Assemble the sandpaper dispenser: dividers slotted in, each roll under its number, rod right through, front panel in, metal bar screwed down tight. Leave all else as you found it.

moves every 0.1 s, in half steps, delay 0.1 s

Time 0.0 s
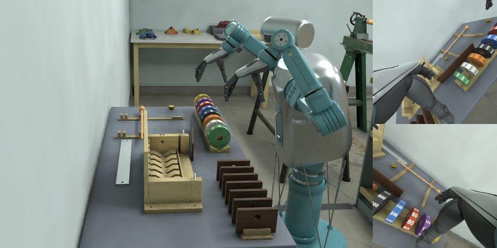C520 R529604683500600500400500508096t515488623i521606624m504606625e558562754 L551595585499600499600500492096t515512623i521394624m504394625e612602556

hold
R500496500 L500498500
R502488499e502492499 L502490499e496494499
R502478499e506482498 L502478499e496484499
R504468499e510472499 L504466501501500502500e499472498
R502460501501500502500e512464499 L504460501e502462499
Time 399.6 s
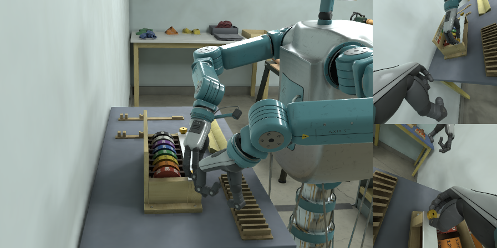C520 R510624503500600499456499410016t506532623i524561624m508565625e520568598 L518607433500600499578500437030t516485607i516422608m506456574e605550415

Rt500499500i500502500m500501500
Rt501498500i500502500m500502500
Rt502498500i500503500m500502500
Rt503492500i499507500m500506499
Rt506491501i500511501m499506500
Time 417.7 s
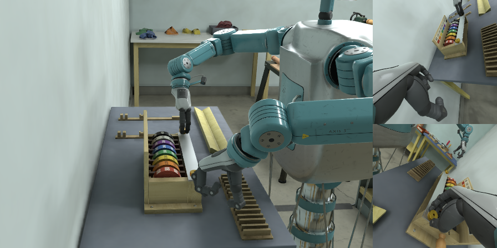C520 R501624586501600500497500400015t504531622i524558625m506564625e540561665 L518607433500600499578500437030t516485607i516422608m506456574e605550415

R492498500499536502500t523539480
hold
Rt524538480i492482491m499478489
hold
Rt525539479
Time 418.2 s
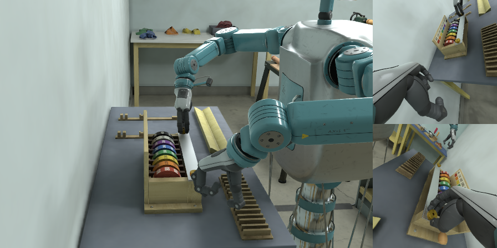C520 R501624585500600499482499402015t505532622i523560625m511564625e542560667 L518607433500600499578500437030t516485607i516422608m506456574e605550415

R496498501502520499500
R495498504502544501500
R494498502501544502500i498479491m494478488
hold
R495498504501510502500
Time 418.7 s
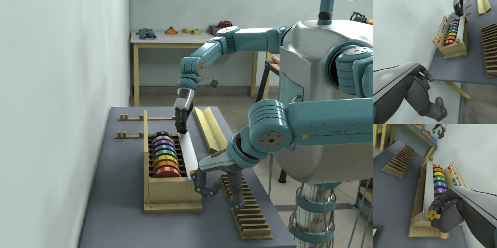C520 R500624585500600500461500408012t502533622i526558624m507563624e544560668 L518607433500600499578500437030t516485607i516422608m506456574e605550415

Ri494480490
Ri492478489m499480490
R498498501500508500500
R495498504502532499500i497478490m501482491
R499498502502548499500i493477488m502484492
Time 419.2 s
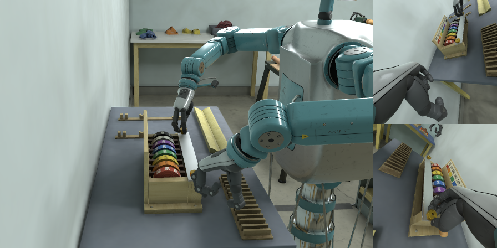C520 R500624585501600500453500412011t502534621i525559625m504560623e544560669 L518607433500600499578500437030t516485607i516422608m506456574e605550415

R499498502501536502500e502498501
Ri499477490m499483491
Rt516534483i496480491m499486492
hold
hold
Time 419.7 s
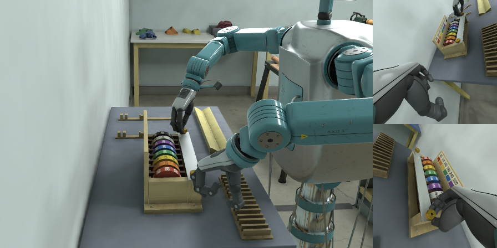C520 R500624585500600499441500420009t502536621i524560625m507560623e545559669 L518607433500600500578500437030t516485607i516422608m506456574e605550415

R504498501502518499500
R504498501502542499500
R502496501502542501500
R503496503501522502500
Rt519529486i496482492m498485493
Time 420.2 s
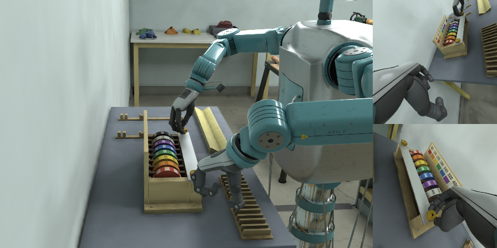C520 R500624585500600499424499435004t498540619i524558624m508560623e545562668 L518607432500600500578500438030t516485607i516422608m506456574e605550415

R503496503502502499500
hold
hold
R503496503504526501500
R503496503502548501500
R503496503502538501500
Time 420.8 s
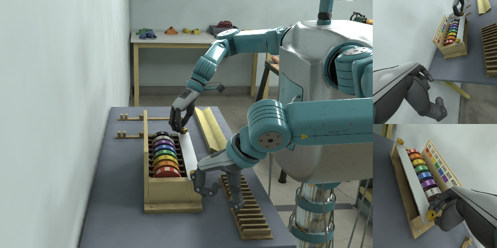C520 R500624585500600499417499445001t497543618i525557624m508561624e543564667 L518607432500600500578500438030t516485607i516422608m506456574e605550415

Rt521523489
Rt519520492i495480492m497480491
R504500505
R506502507501500498500t515514494i496479491
Rt513514492i500478490m497478489
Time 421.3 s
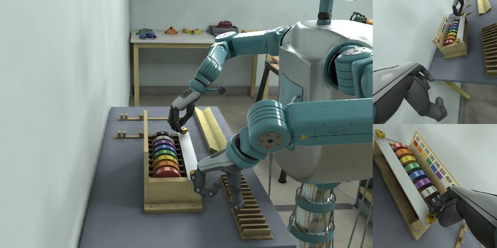C520 R499624584499600499411499454000t506557614i518555624m507561625e542565666 L518607432500600500578500438030t516485607i516422608m506456574e605550415

Rm497477488
R505500511t510510495i496483492m497480490
R507494510t507492504i499497498m497492495
R508490512t503471509i501513500m499507498
R505486511t501463509i501515500m500513499
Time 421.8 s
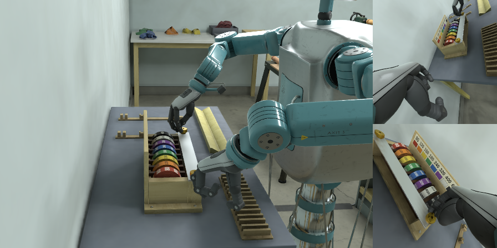C520 R499623584499600499411499455000t510556615i524557626m506561626e543564666 L518607432500600500578500437030t516485607i516422608m506456574e605550415

R504486507t504461508i500518499
R502492501t505471503i500511500
R501494498t504490501i500505500
Rt501501500
Rt499506500
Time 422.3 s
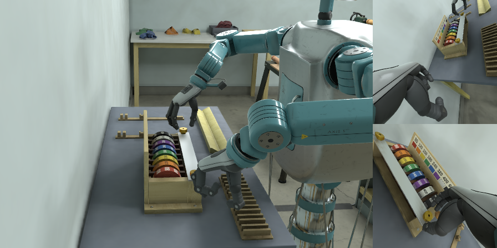C520 R500620586500600500411500455045t516514624i524575625m506573625e543563667 L518607433500600499578500437030t516485607i516422608m506456574e605550415

hold
hold
R500500500502464499500
R501502502501428498500
R501500502499418498500e510466514
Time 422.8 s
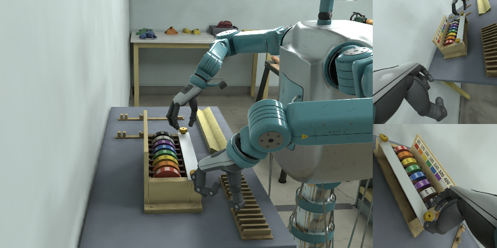C520 R500620586500600501420501440039t515520624i524574625m506574625e545561669 L518607433500600500578500437030t516485607i516422608m506456574e605550415

R498498501498422501500
R498498501498424501500
R500500500500424500500
R500500500500420500500
R501500498500414500500
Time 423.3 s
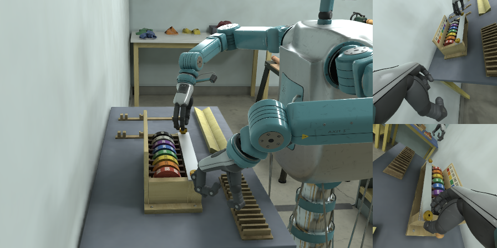C520 R500620586500600501479501402039t515520624i524574625m506574625e541557666 L518607433500600499578500437030t516485607i516422608m506456574e605550415

R501502498498428499500e465512464
R503510497498462499500
R504516501500488500500
R505518503
R502516501
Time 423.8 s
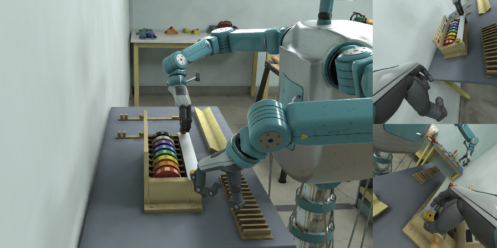C520 R501622586500600500519500402039t515520624i524574625m506574625e537560662 L518607433500600499578500437030t516485607i516422608m506456574e605550415

hold
hold
hold
Rt500502500i500499500m500498500
Rt500504500i500496500m500495500
Rt500504500
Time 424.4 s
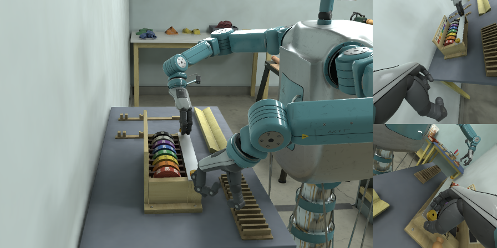C520 R501624586500600500519500402036t515521624i524573625m506572625e537561662 L518607433500600499578500437030t516485607i516422608m506456574e605550415

Rt500504500i500496500m500495500
Rt500504500i500496500m500495500
Rt500504500i500496500m500495500
Rt500504500i500496500m500495500
Rt500504500i500496500m500499500
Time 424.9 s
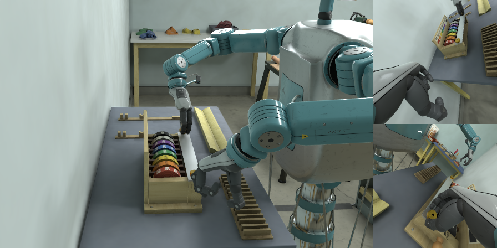C520 R501624586500600500519500402024t515527624i524567625m506565626e537561662 L518607433500600499578500437030t516485607i516422608m506456574e605550415

Rt500499500i500496500
Ri500496501
Ri500496501
Ri500495500
R500500500t500506499i499497499m500497499
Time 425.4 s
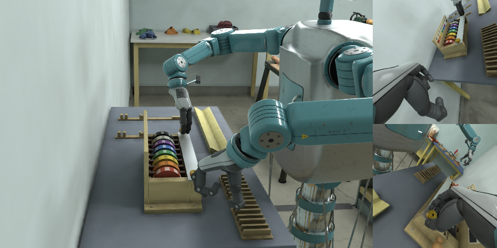C520 R501624586500600500519500402023t515526624i524562626m506565626e537561662 L518607433500600500578500437030t516485607i516422608m506456574e605550415

Rt501517496i498493497m500492497
Rt501519495i498492497m500491497
R500500500t502521493i498490496m500490496
Rt502524492i498488496m499488495
Rt502525491i498487495m499487494
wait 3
R496500499500506500500
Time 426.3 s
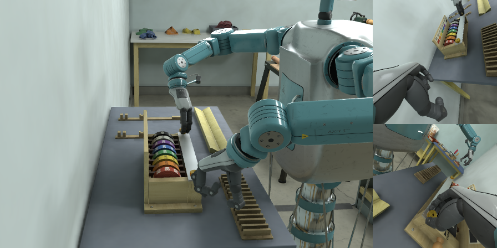C520 R501624586500600500519500402017t516529624i524560625m506563625e537561662 L518607433500600499578500437030t516485607i516422608m506456574e605550415

R491500498498512501500
R487498498499514502500t502527489m500487494
R485498498501514502500t502530487i497486494m499485493
Rt503534485i497484493m499483492
Rt503535484i496483493
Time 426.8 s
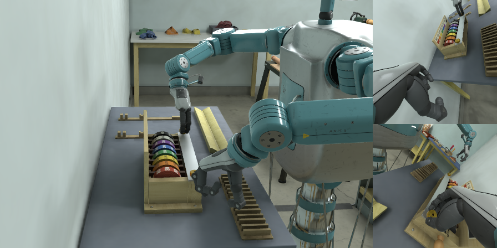C520 R501624586501600500510500401017t516530624i525560625m506563625e538560663 L518606433500600499578500437030t516485607i516422608m506456574e605550415

R485498498499504502500
hold
hold
R485498498499518502500
R485498498501530502500
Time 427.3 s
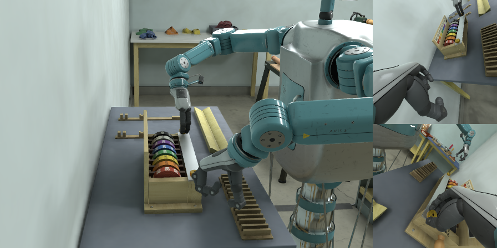C520 R501624586501600500506500400017t515530624i524560625m506564625e539560663 L518606433500600499578500437030t516485607i516422608m506456574e605550415

R484498501501524502500
hold
hold
hold
R485498500499514504500
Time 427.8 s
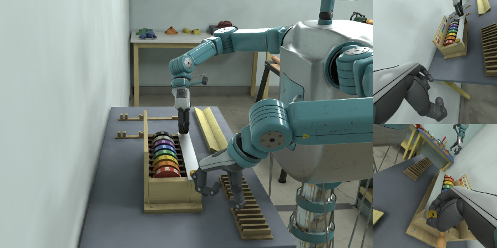C520 R501624586502600500496500400018t513530624i524561625m506564625e540560665 L518606433500600499578500437030t516485607i516422608m506456574e605550415

R484500501499524504500e507488509
R484498501499528502500
R482498501499528502500
Rt509535484m499482491
hold
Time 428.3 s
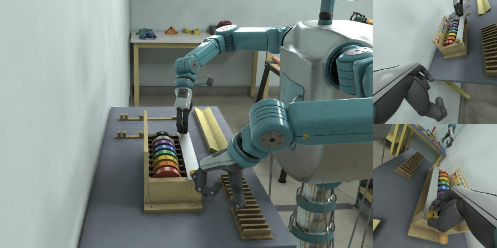C520 R501624585501600499478500402017t510530623i523560625m506564625e542558667 L518606433500600499578500437030t516485607i516422608m506456574e605550415

R482498503501506502500
hold
hold
hold
R482498503499514504500
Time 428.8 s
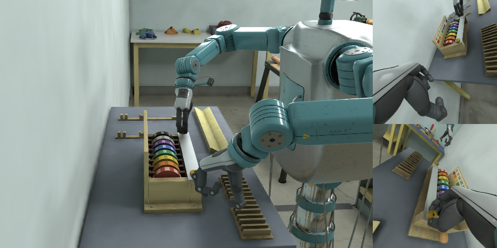C520 R501624585502600500477500403017t510530623i524560625m507564625e542558667 L518606433500600499578500437030t516485607i516422608m506456574e605550415

R482498503501524504500
R481498506501528504500
R481498506501528502500
R481498506499520502500t511535485m498482492
hold
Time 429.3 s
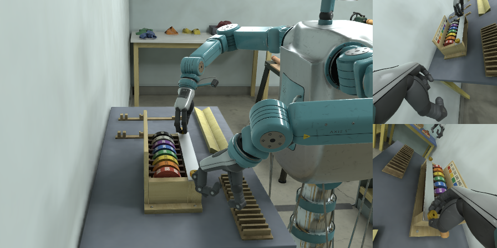C520 R501624585502600499460500408016t506530623i523558624m507564625e543557668 L518606432500600500578500437030t516485607i516422608m506456574e605550415

hold
hold
R479498508501514504500
R479498508501524504500
R479498508501528504500
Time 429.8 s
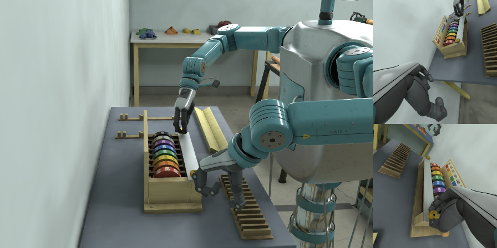C520 R501624585501600499454500411015t505531623i523558624m505564625e544558669 L518606432500600500578500437030t516485607i516422608m506456574e605550415

R480498510501528502500
hold
R478498510503510503500
hold
hold
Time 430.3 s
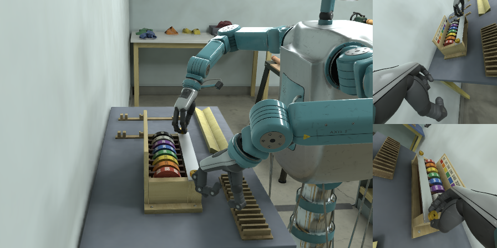C520 R501624585501600499444500417014t502531622i523556624m505565625e544558669 L518606432500600500578500437030t516485607i516422608m506456574e605550415

R479498512501514502500
R479498512501524502500
R479498512503530503500
R479498514503528503500
R479498514503520503500e501496502
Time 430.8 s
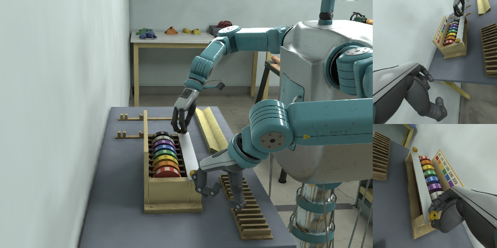C520 R502624584501600499433500426013t500532621i523555623m506565625e545560669 L518607432500600500578500438030t516485607i516422608m506456574e605550415

Rt518533487i498489495e498492499
hold
hold
hold
R481496514502516501500
R482496516502524501500
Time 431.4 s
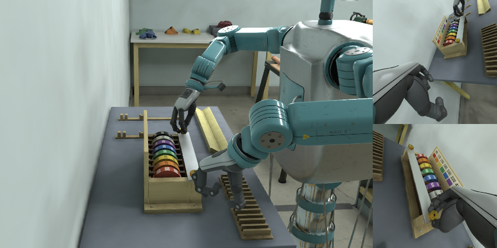C520 R501624585501600499430500428012t500533621i525555623m505565625e544559669 L518607432500600500578500437030t516485607i516422608m506456574e605550415

R482498516501528502500
R482496516501528504500
R482496516503520503500
hold
hold
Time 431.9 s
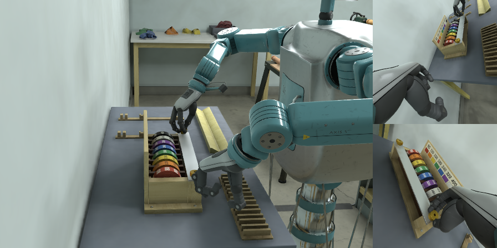C520 R501624585501600498420500440010t498535621i525553623m505565625e544561668 L518607432500600500578500437030t516485607i516422608m506456574e605550415

R485496513t515523493i497493497m500485494
R488496508t505508498i499498499m500495498
R490496507t500499500i500501500m499500500
R491496505502506501500t501499500i500502500m499501500
Rt501498500i500503500m500501500
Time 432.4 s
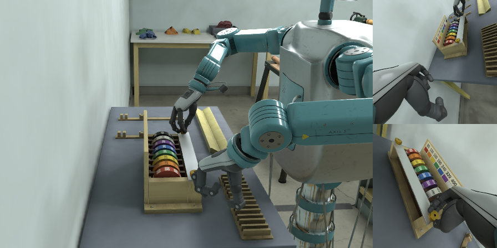C520 R502624584500600499419500441012t496533620i525554623m505567626e544561668 L518607432500600500578500437030t516485607i516422608m506456574e605550415

Rt502498500i500504500m500502500
Rt505493501i501510501m500505500
Rt512487503i501519502m501511499
Rt514489503i501523502m501508499
Rt512494503i498516502m501503500
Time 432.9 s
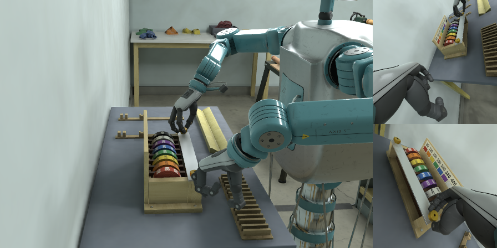C520 R500624585500600499418499443032t504523622i526567624m505575625e543561668 L518607433500600499578500437030t516485607i516422608m506456574e605550415

Rt507499501i498504501m501498500
R500500500500496500500t504500501i499498501m500496501
R500500500500490500500m500497500
R501502502500482500500t502500500i500498500
R500502500500474500500
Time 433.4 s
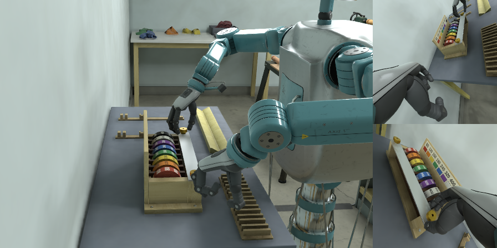C520 R500624585500600500421499439039t514520624i524574626m506574626e544560668 L518607433500600499578500437030t516485607i516422608m506456574e605550415

R500500500500468500500
R500500500500464500500
R499500502500464500500
R499500502500464500500
R500500500500464500500
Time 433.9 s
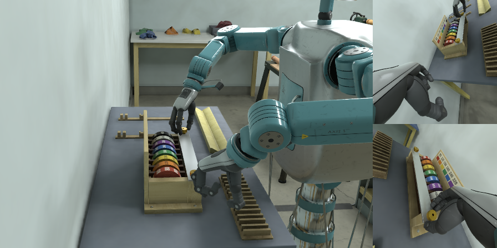C520 R500624585500600500443500418038t515520624i524574626m506573625e544558669 L518607433500600499578500437030t516485607i516422608m506456574e605550415

R500500500500462500500e490486493
R498500501500462500500
R498500501500462500500
R500500500500464500500
R500498500500466500500
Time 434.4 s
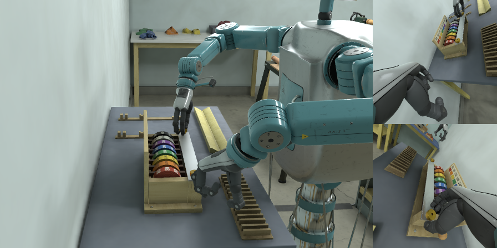C520 R500624585500600499474499403038t515520624i524574626m506573625e542556667 L518607433500600499578500437030t516485607i516422608m506456574e605550415

R502500499500472500500
R500500500500480500500
R500500500500488500500
hold
hold
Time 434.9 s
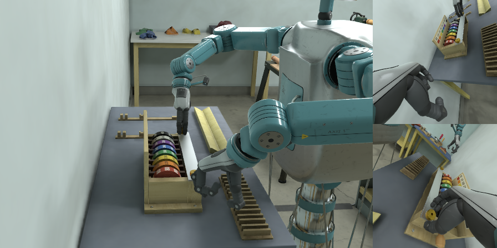C520 R500624585500600499493499400038t515520624i524574626m506573625e540558665 L518607433500600499578500437030t516485607i516422608m506456574e605550415

hold
Rt500504500i500494500m500495500
hold
Rt500504500i500494500m500495500
Rt500504500i500494500m500495500
Rt500504500i500494500m500495500
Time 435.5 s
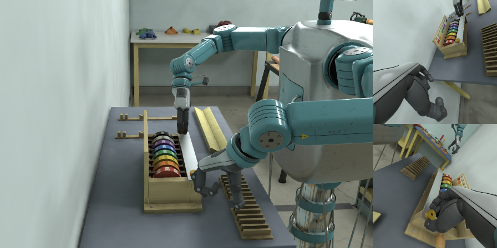C520 R500624585500600499493499400028t515524624i524567626m506567625e540558665 L518607433500600499578500437030t516485607i516422608m506456574e605550415

Rt500504500i500494500m500495500
Rt500501500i500494500m500495500
Rt500499500i500499500m500495500
Rm500497500
Rt501515496i498492497m500495497
Rt503528491i497485495m500490494
Rt503528491i497485495m499489494
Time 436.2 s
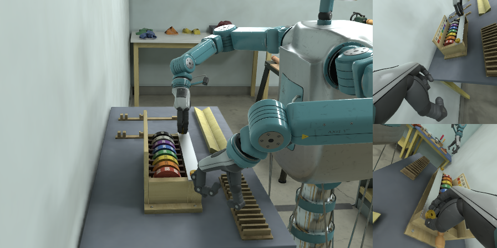C520 R500624585500600499493499400018t515528624i524561626m506561625e540558665 L518607433500600499578500437030t516485607i516422608m506456574e605550415

hold
Rt502525491
Rm500489495
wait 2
R500500500502524499500t503528489i497483493m500487494
R500500500500546500500t503529489
R498500501498536501500
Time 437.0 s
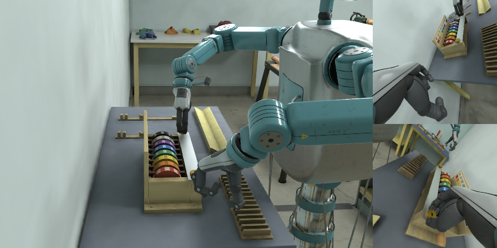C520 R500624585500600500477500403018t512528624i524561625m506561625e542557667 L518607433500600500578500437030t516485607i516422608m506456574e605550415

R498500501500514500500t507533486i497482493m499484492
Rt510537483i497480492m499482491
Rt511540481i496479491m499480490
hold
R501500502500516500500t510538483i495481492m496481490e503490503
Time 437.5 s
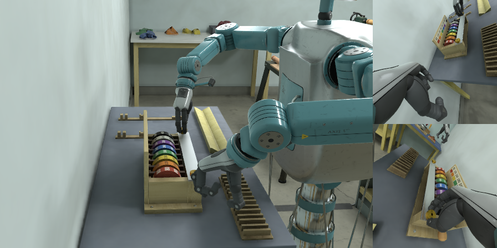C520 R500624585500600499471499404018t512528624i524560625m511562625e542556667 L518607433500600499578500437030t516485607i516422608m506456574e605550415

R501502502502542499500t510539481i496480491m494480489
R499502502502562499500t511541480i496479491m494479489
R499502502500570500500t514540480
R499500502500556500500t517540480m494478488
R497500505500530500500
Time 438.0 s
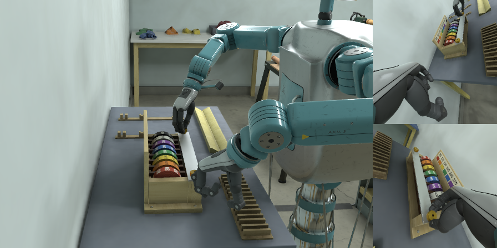C520 R501624585500600499431500427015t502530622i522558625m509563625e543557668 L518607432500600500578500438030t516485607i516422608m506456574e605550415

Rt524540480m496477487
Rt525540480m502481490
hold
R495500505502506501500
R495500505502524501500t527540479i498480491
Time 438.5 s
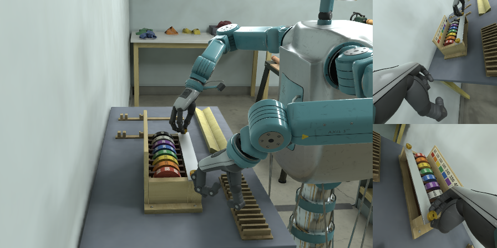C520 R501624585500600499429499430014t502531622i522558625m503561624e544558668 L518607432500600500578500437030t516485607i516422608m506456574e605550415

R495498505502538501500
R495498505500530500500
R495498505500516500500
hold
hold
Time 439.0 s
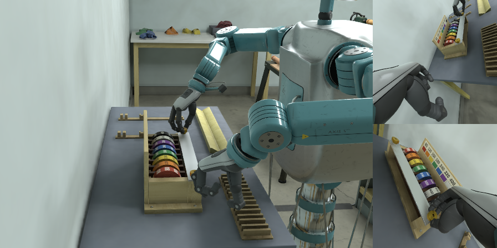C520 R501624585500600498418499443014t503531622i524557625m503562625e543560668 L518607433500600500578500437030t516485607i516422608m506456574e605550415

R495500505502522501500
R495500505502538501500
R495498505502532499500
Rt528539479i496480490
hold
